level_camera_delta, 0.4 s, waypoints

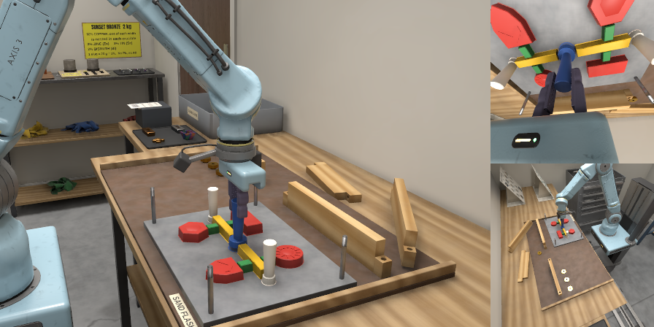R -15 342 788, 0 100 0, -41 0 91, 23. Base. Camera 445, 0 32 95, 100 -1 0

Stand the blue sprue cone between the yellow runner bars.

R500509500500500500492
